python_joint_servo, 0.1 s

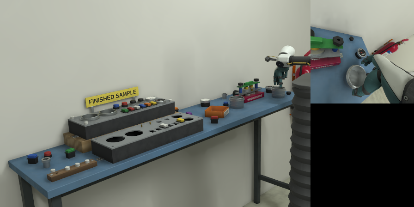R joints 7 51 77 21 -65 56, 414 -657 78, 0 0 -100, 51 -86 0, 85, tips 15 -3 124, 24 97 125, 7 97 125, -10 40 66, -21 39 60. Torso joints 442. Base. Camera -210 1481 535, 57 -79 -24, -82 -57 -6
arm.servo_j([0.118, 0.898, 1.337, 0.362, -1.140, 0.981])
arm.gripper.move(0.085)
arm.move_thumb(0.015, -0.003, 0.124)
arm.move_index(0.024, 0.097, 0.125)
arm.move_middle(0.007, 0.097, 0.125)
arm.move_ring(-0.010, 0.040, 0.066)
arm.move_little(-0.021, 0.039, 0.060)
torso.move(0.442)
base.move(0.000, 0.000, 0.000)

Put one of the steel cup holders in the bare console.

arm.servo_j([0.128, 0.871, 1.303, 0.338, -1.114, 0.970])
arm.move_thumb(0.015, -0.004, 0.124)
arm.move_little(-0.022, 0.040, 0.059)
